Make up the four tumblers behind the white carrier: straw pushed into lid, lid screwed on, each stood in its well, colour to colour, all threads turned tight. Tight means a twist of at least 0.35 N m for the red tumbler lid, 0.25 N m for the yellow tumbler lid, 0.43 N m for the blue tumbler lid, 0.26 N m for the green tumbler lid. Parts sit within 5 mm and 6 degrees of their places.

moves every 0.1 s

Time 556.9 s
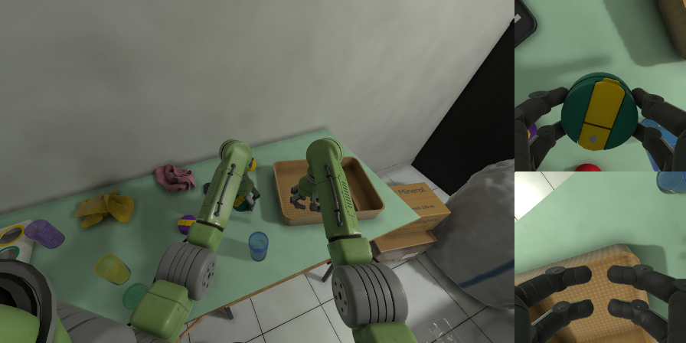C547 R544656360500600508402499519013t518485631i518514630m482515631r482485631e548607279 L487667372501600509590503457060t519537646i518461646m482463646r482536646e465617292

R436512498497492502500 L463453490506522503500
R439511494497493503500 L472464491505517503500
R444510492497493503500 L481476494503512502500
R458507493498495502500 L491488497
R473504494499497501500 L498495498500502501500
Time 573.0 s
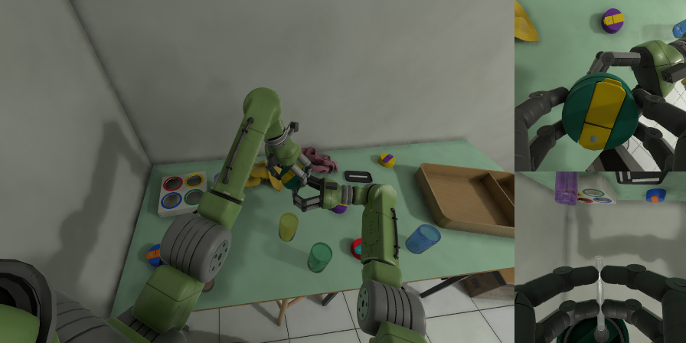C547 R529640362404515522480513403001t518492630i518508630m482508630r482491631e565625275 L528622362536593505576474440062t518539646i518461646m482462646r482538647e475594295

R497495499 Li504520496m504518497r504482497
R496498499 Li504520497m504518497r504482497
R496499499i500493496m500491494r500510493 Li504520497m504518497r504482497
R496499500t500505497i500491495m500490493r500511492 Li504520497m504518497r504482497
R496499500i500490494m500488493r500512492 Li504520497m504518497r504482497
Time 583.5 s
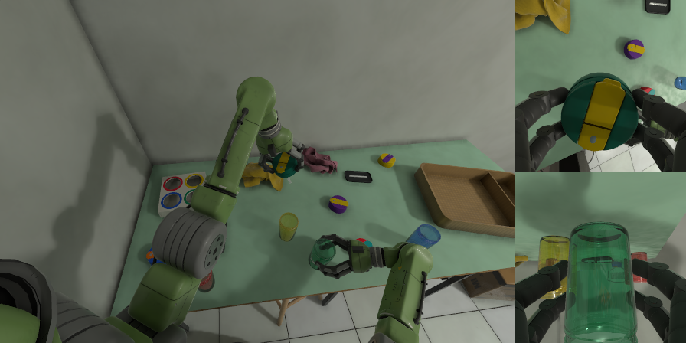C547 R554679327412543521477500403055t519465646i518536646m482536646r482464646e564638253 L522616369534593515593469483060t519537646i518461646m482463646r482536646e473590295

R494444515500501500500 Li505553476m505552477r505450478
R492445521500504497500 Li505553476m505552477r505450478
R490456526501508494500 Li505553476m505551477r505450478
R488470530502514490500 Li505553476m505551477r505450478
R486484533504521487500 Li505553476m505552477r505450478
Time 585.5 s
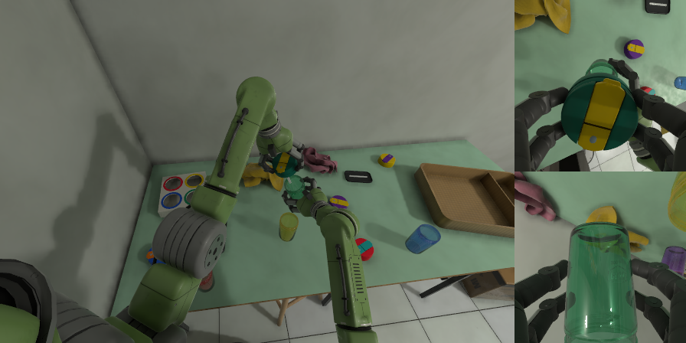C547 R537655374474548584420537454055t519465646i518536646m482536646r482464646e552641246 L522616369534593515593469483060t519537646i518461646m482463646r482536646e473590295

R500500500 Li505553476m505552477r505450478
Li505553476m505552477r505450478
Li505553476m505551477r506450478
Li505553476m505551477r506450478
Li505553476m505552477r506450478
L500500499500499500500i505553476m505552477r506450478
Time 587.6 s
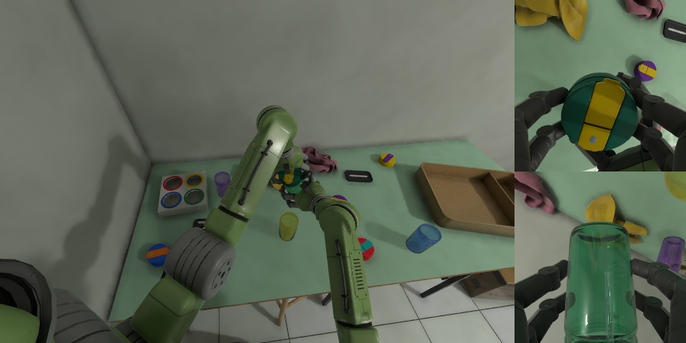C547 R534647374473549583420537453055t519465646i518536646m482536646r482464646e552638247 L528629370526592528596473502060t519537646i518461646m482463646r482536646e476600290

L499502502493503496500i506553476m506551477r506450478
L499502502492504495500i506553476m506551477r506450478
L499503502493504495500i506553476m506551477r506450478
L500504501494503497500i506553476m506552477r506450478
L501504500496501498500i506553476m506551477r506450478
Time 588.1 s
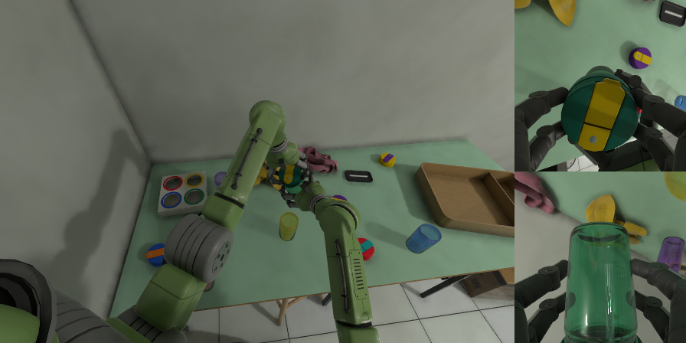C547 R534647374473549583420537453055t519465646i518536646m482536646r482464646e552638247 L528631371533593514594466500060t519537646i518461646m482463646r482536646e475597295

L502505499i506553476m506552477r506450478
L502505498500500499500i506553476m506552477r506450478
L502503498i506553476m506551477r506450478
L501502499i506553476m506551477r506450478
Li506553476m506552477r506450478
Li506553476m506552477r506450478
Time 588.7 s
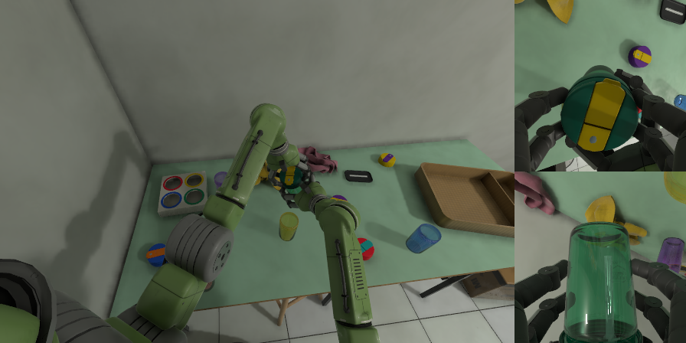C547 R534647374474549583420537453055t519465646i518536646m482536646r482464646e552638247 L529633371534593514594465500060t519537646i518461646m482463646r482536646e475597296

Li506553476m506552477r506450478
Li506553476m506552477r506450478
L500501498500501500500i506553476m506552477r506450478
L500501498502505501500i506553476m506552477r506450478
R499497499500498500500 L500501499504511501500i506553476m506551477r506450478
R499497499499496500500 L500501499507519502500i506553476m506551477r506450478
R499497499499495500500 L500502499509526503500i506553476m506552477r506450478
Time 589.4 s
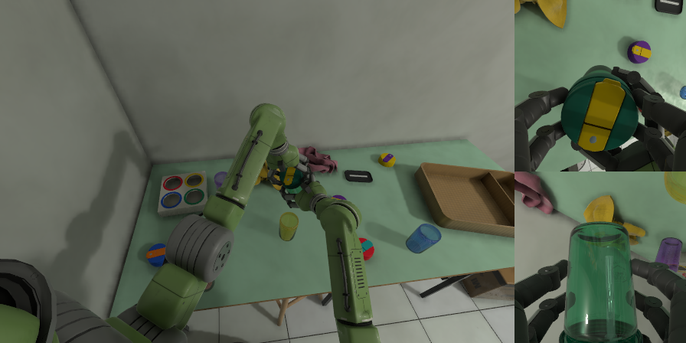C547 R534647374472550582421537451055t519465646i518536646m482536646r482464646e552638248 L529633371534593514594467489060t519537646i518461646m482463646r482536646e475598296

R499498499499494499500 L500502498512533505500i506553476m506552477r506450478
R500497500498493499500 L500501498515539506500i506553476m506552477r506450478
R500497499497493499500 L500502498517544506500i506553476m506552477r506450478
R500497499497492499500 L500502498517547507500i506553476m506552477r506450478
R500498500498492499500 L499502498517548507500i506553476m506551477r506450478
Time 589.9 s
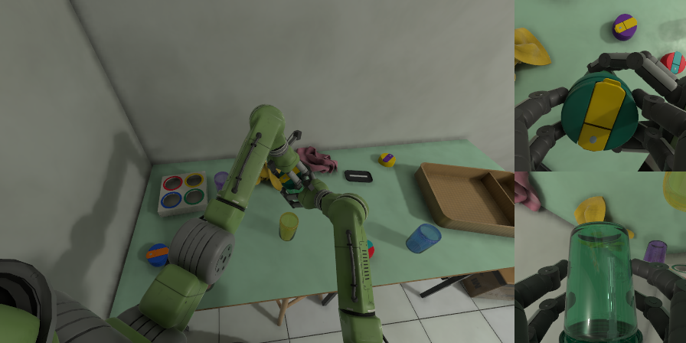C547 R534647374464554577427536441055t519465646i518536646m482536646r482464646e553637252 L529633371535593515567486427060t519537646i518461646m482463646r482536646e476602296

R500497500498492499500 L499502499518549507500i506553476m506551477r506450478
R500498500497492499500 L499503499518549507500i506553476m506552477r506450478
R500497500497492499500 L499502499518549507500i506553476m506552477r506450478
R500498499497492499500 L499502499518548507500i506553476m506552477r506450478
R500497499497492499500 L499501499518548507500i506553476m506552477r506450478
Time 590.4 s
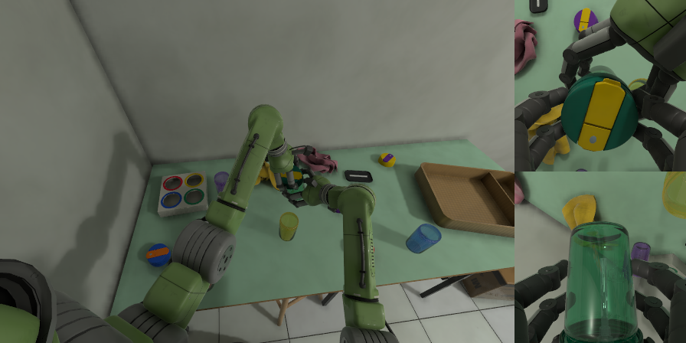C547 R534647374454558567439534429055t519465646i518536646m482536646r482465646e554635258 L529633371536592515479523405060t519537646i518461646m482463646r482536646e476606298

R500497499497492499500 L499501499518549508500i506553476m506551477r506450478
R500498499497492499500 L499501499518549508500i506553475m506552477r506450478
R500498500496492499500 L499501499518549507500i506553476m506552477r506450478
R500498500496492499500 L499501500518548507500i506553476m506552477r506450478
R500498500497492499500i501446474m501447475r501551476 L499500500518548507500i506553475m506552477r506450478
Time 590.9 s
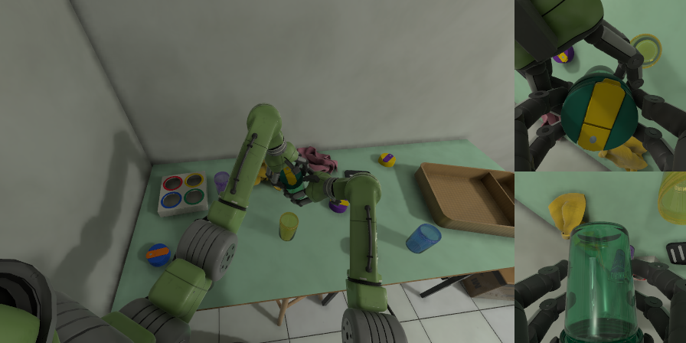C547 R534647374446563556451531419055t519465646i518536646m482536646r482465646e556632265 L528633372536592514414538465060t519537646i518461646m482463646r482536646e476608300

R500499499497492499500 L499500499519549507500i506553475m506552477r506450478
R500499499497492499500 L499500499519549507500i506553476m506552477r506450478
R500499499496492500500 L500499499518548507500i506553476m506552477r506450478
R501498499496492500500 L500498499518548507500i506553476m506552477r506450478
R501499499497492499500i501446474m501447475r501551476 L500499499518548507500i506553476m506552477r506450478
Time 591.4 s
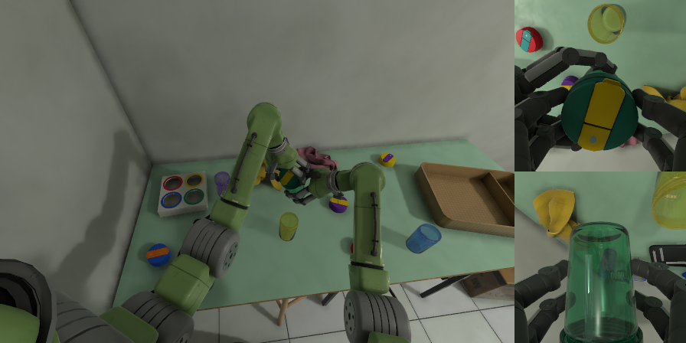C547 R534647373440567544464527411055t519465646i518536646m482536646r482465646e558628273 L529633372536593513420523555060t519537646i518461646m482463646r482536646e477611302

R500499500497492499500i501446474m501447475r501551476 L500499499518547507500i506553476m506552477r506450478
R500499500497492499500i501446474m501447475r501551476 L500499499519547507500i506553476m506552477r506450478
R500499499497492499500i501446474m501447475r501551476 L500498499519548507500i506553476m506552477r506450478
R500499499497492499500i501446474m501447475r501551476 L499499498518548507500i506553476m506552477r506450478
R500499499497492499500i501446474m501447475r501551476 L499499498518548507500i506553476m506552477r506450478
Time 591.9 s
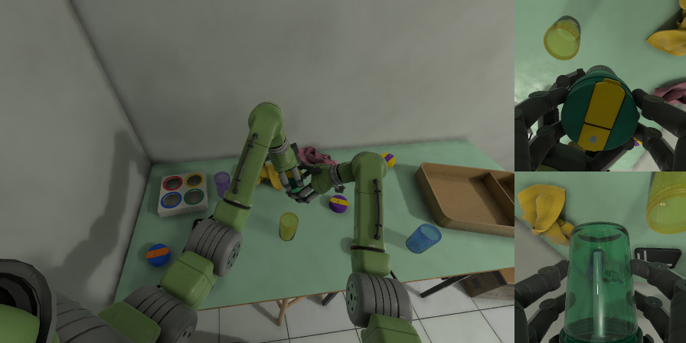C547 R534647374437570532477523405055t519465646i518536646m482536646r482465646e560623280 L529633371535593513491490599060t519537646i518461646m482463646r482536646e479614303

R500499499497492499500i501446474m501447475r501551476 L500499499518547506500i506553476m506551477r506450478
R500499499497494500500i501446474m501447475r501551476 L500498499514538505500i506553476m506552477r506450478
R500499499498495500500i501446474m501447475r501551476 L499498499510527504500i506553476m506552477r506450478
Ri501446474m501447475r501551476 L499498498508519503500i506553476m506552477r506450478
R499499498499497500500i501446474m501447475r501551476 L499499498506514502500i506553476m506551477r506450478
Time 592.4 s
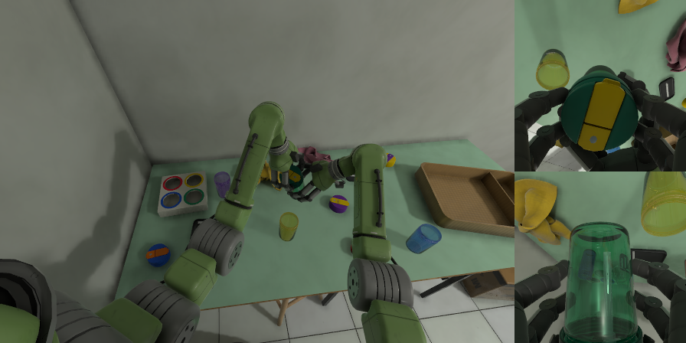C547 R534647373435572523486519403055t519465646i518536646m482536646r482465646e561619284 L529633371534593513547471583060t519537646i518461646m482463646r482536646e479615304

Ri501446474m501447475r501551476 L499499498504510501500i506553476m506551477r506450478
Ri501446474m501447475r501551476 L499498499502506500500i506553476m506551477r506450478
R499500499500498500500i501446474m501447475r502551476 L499499499502504500500i506553476m506551477r506450478
Ri501446474m502447475r502551476 L499499499502504500500i506553476m506552477r506450478
R500500499499498500500i502446474m502447475r502551476 L499498498502505500500i506553476m506551477r506450478
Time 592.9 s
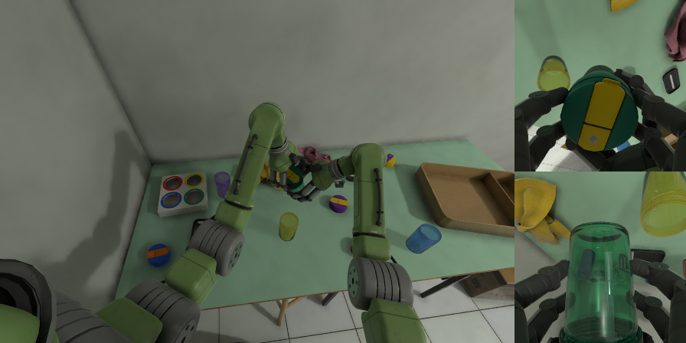C547 R534647374435572522488519403055t519465646i518536646m482536646r482465646e561619285 L529633371534593513558468575060t519537646i518461646m482463646r482536646e479616304

R500499498499498500500i502446474m502447475r502551476 L499498498i506553476m506551477r506450478
Ri502446474m502447474r502551476 L499498498502503500500i506553476m506551477r506450478
Ri502446474m502446474r502551477 Li506553476m506551477r506450478e503507506
Ri502446474m502446474r502551477 L499498499501503500500i506553476m506551477r506450478
Ri502446474m502446475r502551477 Li506553476m506551477r506450478
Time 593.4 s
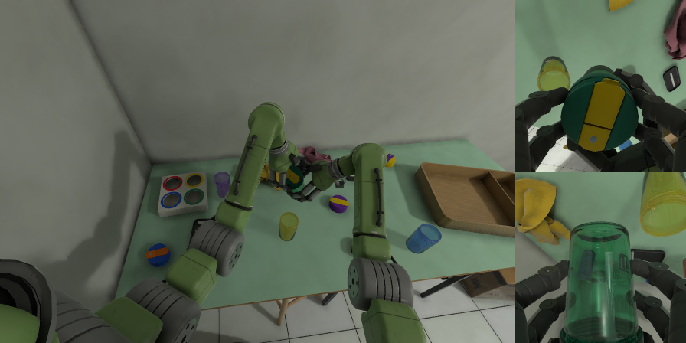C547 R534647373435572523487519403055t519465646i518536646m482536646r482465645e561619285 L529633371535593513559468574060t519537646i518461646m482463646r482536646e479616304

Ri502446474m502446475r502551477 Li506553476m506551477r506450478
R499500499t499535487i502449480m502447474r502548479 Li506553476m506551477r506450478
Rt499525494i502459486m502460487r502541489 Li506553476m506551477r506450478
Rt499507503i501479500m501480500r501518501 Li506553476m506551477r506450478
Rt499482506i501508505m501509505r501488506 Li506553476m506551477r506450478
Rt500465501i500530501m500531501r500465501 Li506553476m506551477r506450478
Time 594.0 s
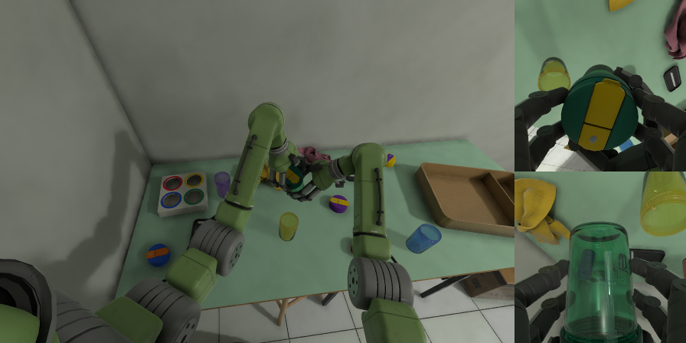C547 R534647373434572522488519403060t518461649i518537649m482537649r482463649e561619285 L529633371534593513560467573060t519537646i518461646m482463646r482536646e479617304

Rt500466497i500537497m500537497r500467498 Li506553476m506551477r506450478
Rr500474495 Li506553475m506551477r506450478
Rt500492498r500488497 Li506553475m506552477r506450478
Rt500499500r500494498 Li506553475m506551477r507450478
Rt500499500 Li506553476m506551477r507450478
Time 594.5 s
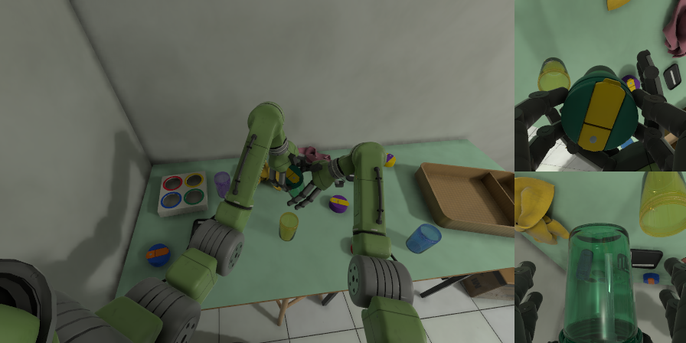C547 R534647373434572521489518402126t518427647i518573647m482573647r482427647e561618286 L529633371535593513561467572060t519537646i518461646m482463646r482536646e479616304

Rt500499500m500501500 Li506553476m506551477r507450478
R500498499t500503500i500498500m500497500r500502500 Li506553476m506551477r507450478
R504494497t500512500i500492500m500491500r500507500 Li506553476m506551477r507450478
R510488495i500488500m500488500r500512500 Li506553475m506551477r507450478
R520479492500500499500t500509500i500489500m500489500r500511500 Li506553475m506551477r507450478
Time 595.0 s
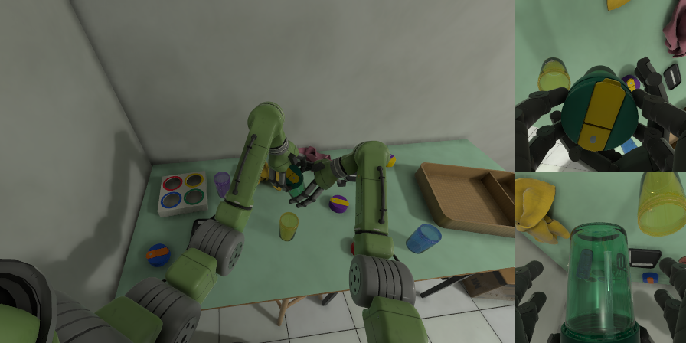C547 R536645373434572521489518402113t518436647i518566647m482565647r482434647e562617286 L529633371535593513561467572060t519537646i518461646m482463646r482536646e479616304

R530473489499501496500t500506500i500489500m500489500r500511500 L499499499500499500500i506553476m507551477r507450478
R539479485497503490500t500505500i500489500m500489500r500511500 L494499501498494500500i506553476m507551477r507450478
R545490481496504483500t500505500i500489500m500489500r500511500 L488499505495487500500i506553476m507551477r507450478
R549504477495507475500t500506499i500489499m500489499r500511499 L477499511490476500500i506553475m507551477r507450478
R549514475494509469500t500507499i500489496m500488495r500511496 L467498516487465500500i506553475m507551477r507450478
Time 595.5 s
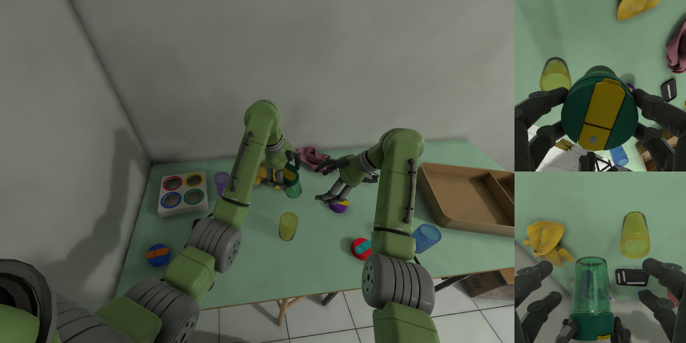C547 R554638366449584521488517402090t518444647i518551647m482550647r482449647e565612283 L526633373533594513551471581060t519537646i518461646m482463646r482536646e477614306

R546519474494510467500t500508499i500488491m500488490r500512491 L460498518485458500500i506553476m507551477r507450478
R541518474495510469500t500508499i500487485m500487485r500513485 L457498518485454500500i506553476m507551477r507450478
R531515477496508475500t500509496i500488488m500489489r500512488 L455499517485452500500i506553476m507551477r507450478
R521510483498506482500t500509493i500489493m500490494r500511493 L454499516486451501500i506553475m507551477r507450478
R510505491499503491500t500509489i500490497m500490498r500510497e495504494 L455499514487452502500i506553475m507551477r507450478e491490506
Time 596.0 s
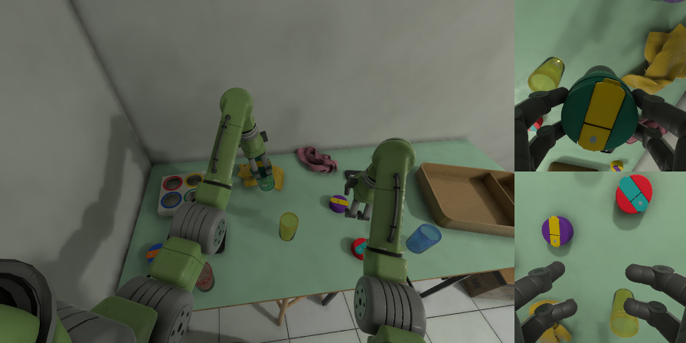C547 R578647353501598518479518404054t518459643i518529632m482529631r482470632e561620275 L502633384523597509466500594060t519537646i518461646m482463646r482536646e470605311

Rt500512488i500490499m500489499r500510499 L455498512488452502500i506553475m507551477r507450478
Rt500510491i500488499m500488499r500512499 L454498511489451502500i507553476m507551477r507450478
R500500499t500508496i500495500m500495500r500505500 L453498509490450503500i507553476m507551477r507450478
R500499499500500499500t500506499i500495500m500495500r500505500 L453498507491450504500i507553475m507551477r507450478
Rt500505500i500497500r500503500 L454498505492451504500i507553475m507551477r507450478
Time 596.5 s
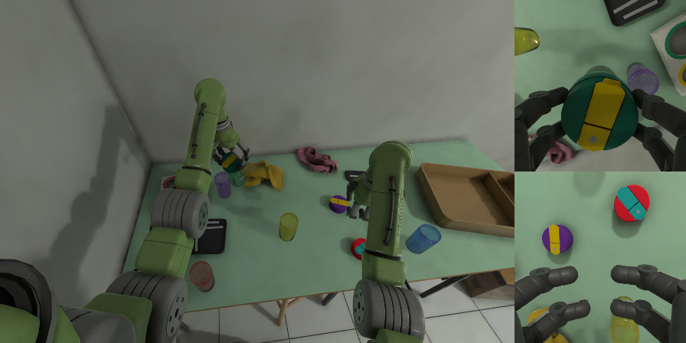C547 R579648353504598517479517404029t518473631i518517630m482517631r482482630e561620274 L480633389513599505409510540060t519537646i518461646m482463646r482536646e461598315

Rt500507500 L453499504493451504500i507553475m507551477r507450478
Rt500507500r500502500 L453499503495451504500i507553475m507551477r507450478
Rt500506500 L453502501496454505500i507553475m507551477r507450478
Rt500505500 L454506501497458505500i507553475m507551477r507450478
Rt500502498i500496498m500496498r500504498 L454516503498469503500i507553475m507551477r507450478
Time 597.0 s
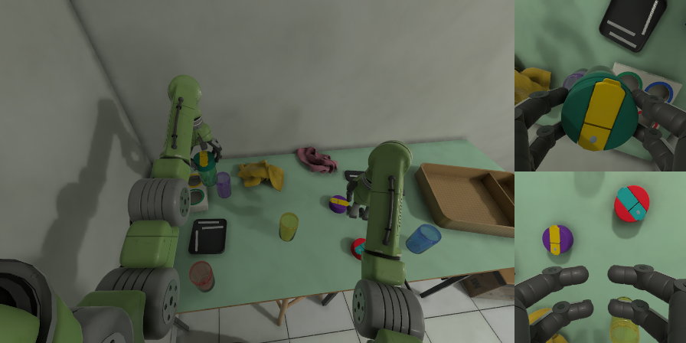C547 R579648353504598517479518404016t518483631i518515630m482515631r482485630e561620274 L453635392502600501414502449060t519537646i518461646m482463646r482536646e453591316

Rt500501500i500500501m500499500r500500501 L455527506499481502500i507553475m507551477r507450478
Rt500502499i500497499m500497499r500503499 L459536507500492501500i507553476m507551477r507450478
Rt500501501i500502501m500502501r500498501 L466540506501498501500i507553476m507551477r507450478
L478534503i507553475m507551477r507450478
L489524500i507553475m507551477r507450478
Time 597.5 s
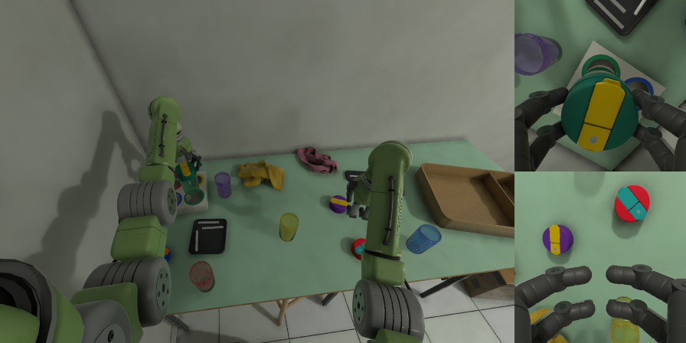C547 R579648353504598517479518404013t518485630i518514630m482514630r482486630e561620274 L434652395501600500425500434060t519537646i518461646m482463646r482536646e444598319

L497511499i507553475m507551477r507450478
L500503499i507553476m507551477r507450478
Li507553476m507551477r507450478
Li507553475m507551477r507450478
Li507553475m507551477r507450478
Li507553475m507551477r507450478
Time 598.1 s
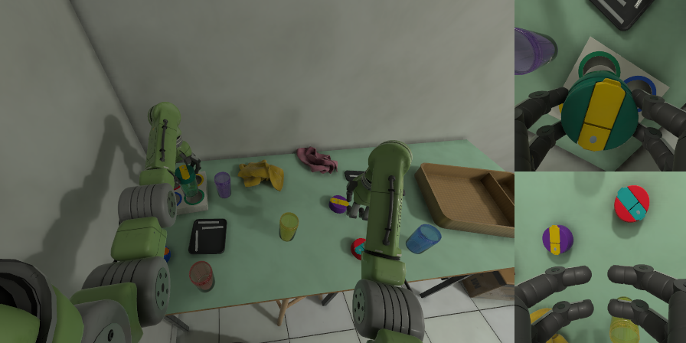C547 R579648353504598517479518404014t518485631i518515630m482514631r482485631e561620274 L432656396500600500424500435060t519537646i518461646m482463646r482536646e444600319

L501498498i507553476m507551477r507450478
L502498498i507553476m507551477r507450478
Li507553475m507551477r507450478
L502499498i507553475m507551477r507450478
Li507553475m507551477r507450478
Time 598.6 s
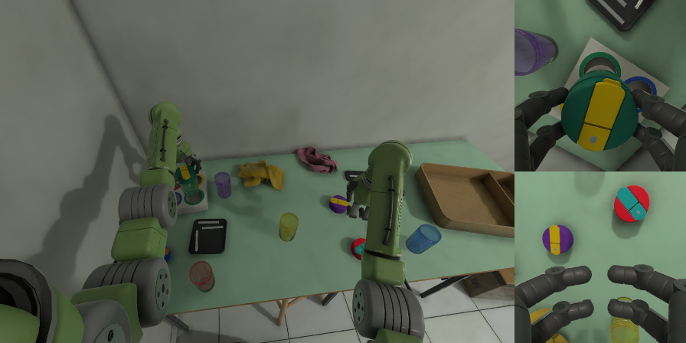C547 R579648353504598517479518404014t518485631i518515630m482514631r482485631e561620274 L433655396500600501424501435060t519537646i518461646m482463646r482536646e444600319

Li507553475m507551477r507450478
Li507553475m507551477r507450478
L500500498i507553475m507551477r507450478
L501503497i507553475m507551477r507450478e500504501
L502508496i507553475m507551477r507450478e501506500
L503515496499500500500i507553475m507551477r507450478e501509499
L502519496i507553475m507551477r507450478
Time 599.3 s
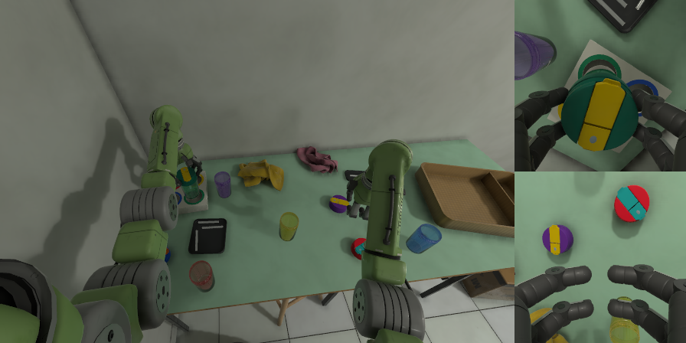C547 R579647353504598517479518404014t518485631i518515630m482514631r482485631e561619274 L433658395500600500424500435060t519537646i518461646m482463646r482536646e444602318

L502523497i507553475m507551477r507450478
L501522498i507553475m507551477r507450478
L501519498i507553475m507551477r507450478
L500513498i507553475m507551477r507450478
L500508498i507553475m507551477r507450478
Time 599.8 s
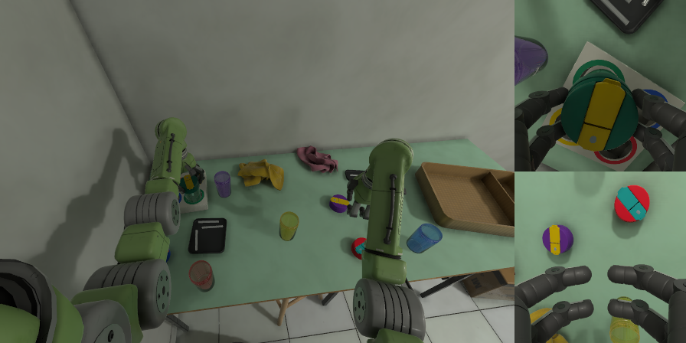C547 R579647353504598517479518404014t518485631i518515630m482514631r482485631e561619274 L434669394500600499424500435060t519537646i518461646m482463646r482536646e444606318

L500504499i507553475m507551477r507450478
Li507553475m507551477r507450478
Li507553476m507551477r507450478
Li507553476m507551477r507450478
Li507553476m507551477r507450478
R497501501 Lt499477495i503535490m503534491r503467491
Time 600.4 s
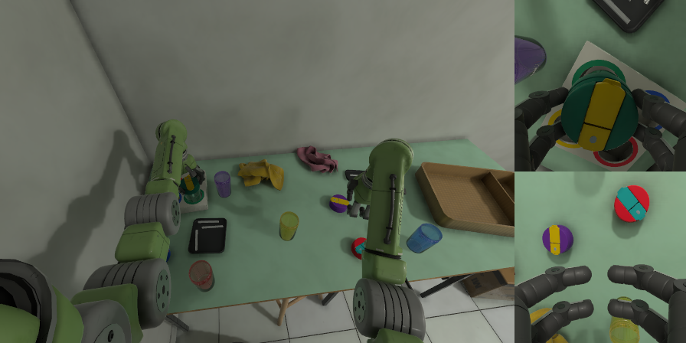C547 R579647353504598517479518404014t518485631i518515630m482514631r482485631e561619274 L434670394500600500424500435060t519537646i518461646m482463646r482536646e444606318

R489503505499501500500 Lt500496500i501507500m501506500r501494500
R478505512499503501500 L501498498t500501500i500499500m500499500r500501500
R462509520499505501500 L501494498t500501500i500499500m500499500r500501500
R449512524498506501500 L500487499t500501500i500499500m500499500r500501500
R440513525498506501500 L500474500t500502500i500499500m500498500r500501500
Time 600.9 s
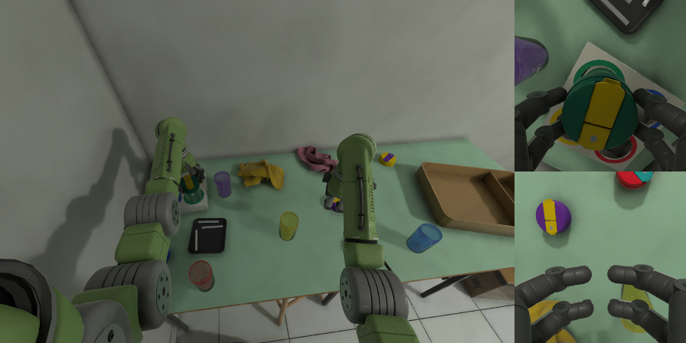C547 R564651361504599514473515405014t518485631i518515630m482514631r482485631e555617280 L434668394500600500424500435065t519540646i518459646m482460646r482539646e444606317

R437513523498507501500 L503466497t499507500i500493500m500493500r500508500
R434513519498507502500 L512465492t499509500i500491500m500490500r500511500
R433513515499507502500 L525473485500501499500t500506500i500493500m500493500r500508500
R433512511499507502500 L539485477500502499500t500502500i500498500m500497500r500503500
R440511508499506501500 L548496469500503500500
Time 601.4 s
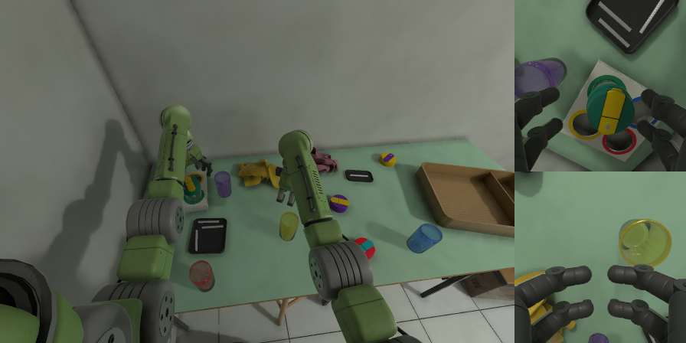C547 R527659371504600508460509409014t518485631i518515630m482514631r482485631e542612290 L446654387501600501423501436081t519548646i518451646m482452646r482549646e449603312

R455508504499504501500 L552503464499503500500
R473505501500503501500 L551506462499503500500
R488501499 L547506461499503500500
L539506464
L527504473
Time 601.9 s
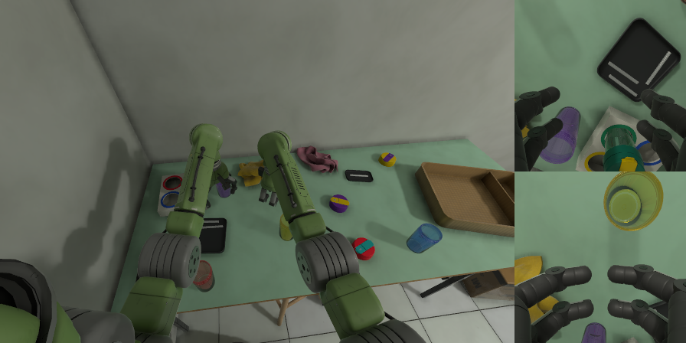C547 R516660372504600508456509410014t518485631i518515630m482514631r482485631e535610294 L468656370500600501420501440081t518548646i518451646m482452646r482549646e459610295

R501500499 L516503484499501499500
L507502493
hold
L500500498500500500500
L500499498
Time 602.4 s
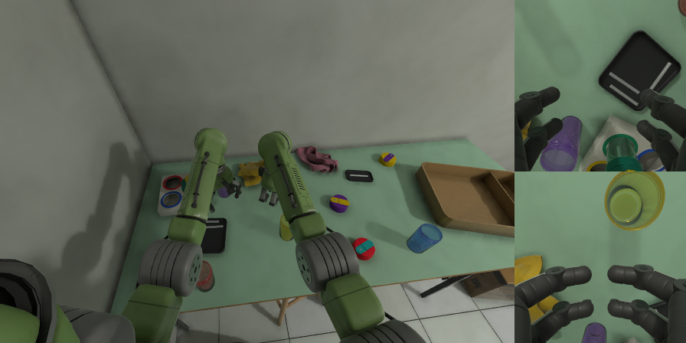C547 R516661372504600508456509410014t518485631i518515630m482514631r482485631e535610294 L471657367501600500420501440081t518548646i518451646m482452646r482549646e460611291

hold
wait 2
R501499499
hold
R501499498
hold
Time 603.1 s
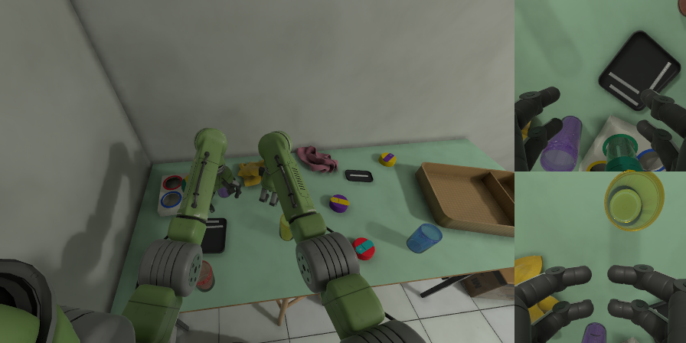C547 R516661372504600508457509410014t518485631i518515630m482514631r482485631e535610294 L471657367501600500420501440081t518548646i518451646m482452646r482549646e460611292

hold
hold
B500498508
B501494524
B502489543
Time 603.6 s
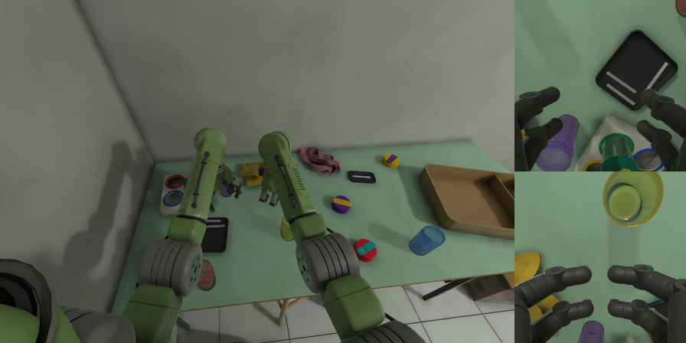C547 R516661372504600508457509410014t518485631i518515630m482514631r482485631e536610294 L471657367501600500420501440081t518548646i518451646m482452646r482549646e460611292

B502486556
B502484562
B503485560
B503487550
B501491534
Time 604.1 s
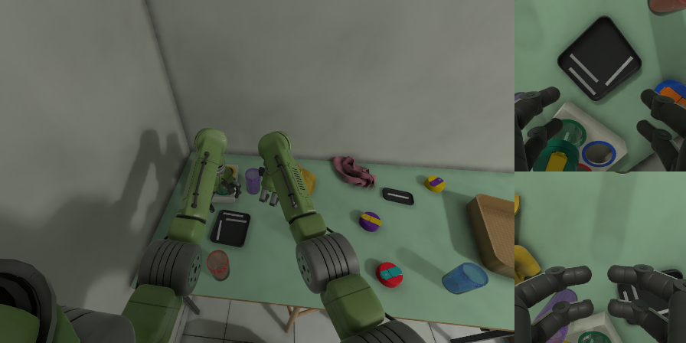C547 R516660372504600508457509410014t518485631i518515630m482514631r482485631e535610295 L471657367501600501420501440081t518548646i518451646m482452646r482549646e459611291

B500496517
B500497514
B499494526
B499489545
B499485557
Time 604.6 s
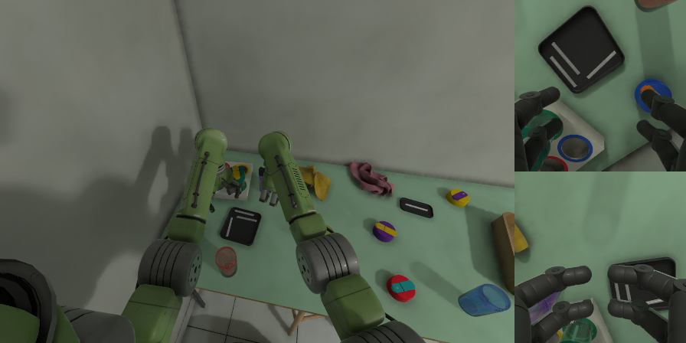C547 R517661372504600508457509410014t518485631i518515630m482514631r482485631e536610293 L471657367501600500420501440081t518548646i518451646m482452646r482549646e461611291

R502498498 B499483562
B498485558
B498488548
B499492531
B500497513
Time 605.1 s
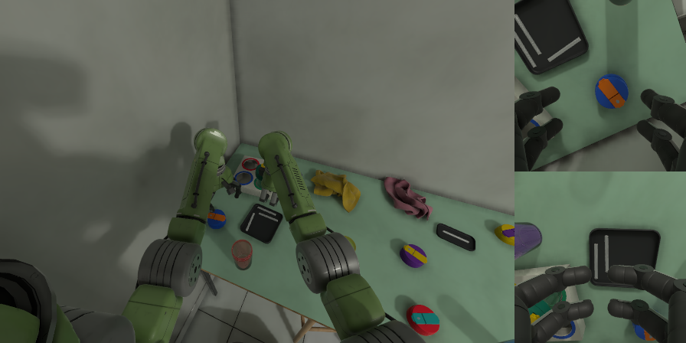C547 R516660372504600508457509410014t518485631i518515630m482514631r482485631e535610294 L471657367501600501420501440081t518548646i518451646m482452646r482549646e460611292

hold
hold
hold
hold
hold
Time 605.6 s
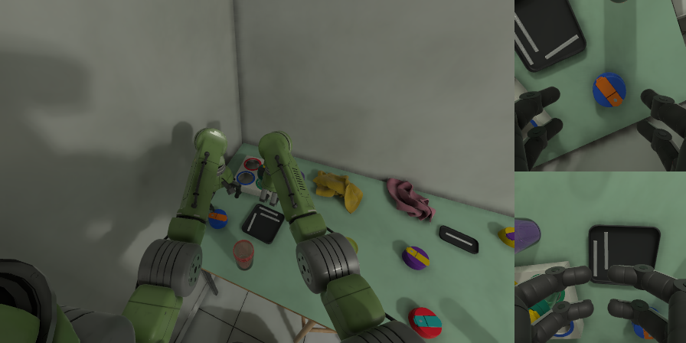C547 R517660372504600508457509410014t518485631i518515630m482514631r482485631e535610293 L471657367501600500420501440081t518548646i518451646m482452646r482549646e460611291

hold
hold
hold
R500506499 L496508501500493500500
R500515499 L491519503500485500500
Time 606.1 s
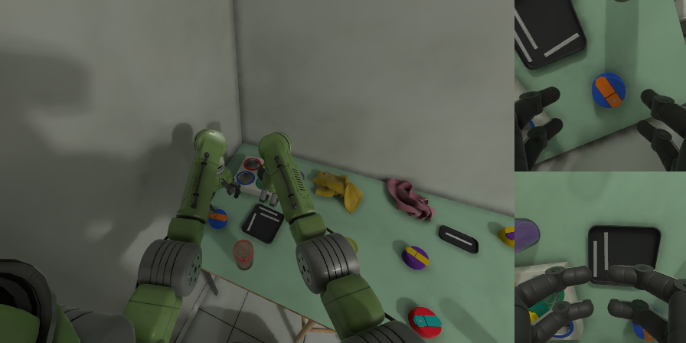C547 R516662372504600508456509410014t518485631i518515630m482514631r482485631e535610294 L470660368501600500424501435081t518548646i518451646m482452646r482549646e460611292

R501529499 L485534506500475500500
R501539500 L481542507500469501500
R501545500 L482538506500472501500
R500543500 L487527504500480500500
R500533499 L493513502501489500500
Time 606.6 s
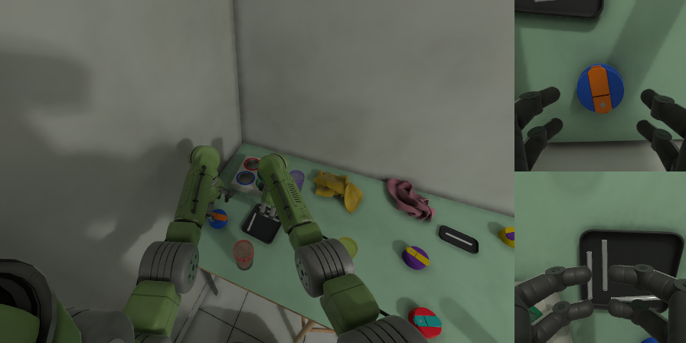C547 R516683373504600507456508410014t518485631i518515630m482514631r482485631e536616293 L462677371500600499458499409081t518548646i518451646m482452646r482549646e457616294

R500520498
R501509498
hold
hold
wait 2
R500499499
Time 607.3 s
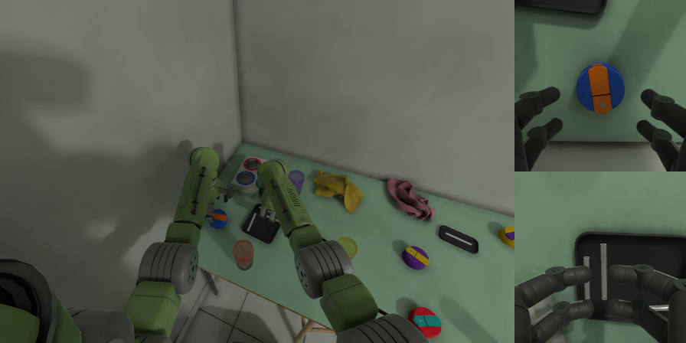C547 R516687373504600508456509410014t518485631i518515630m482514631r482485631e536618293 L462677371500600500459500409081t518548646i518451646m482452646r482549646e457617293

hold
R500499499
R500499499
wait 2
R500504499e499492503 L501506499e500496502
R501510498e499493503 L501513499e500499502
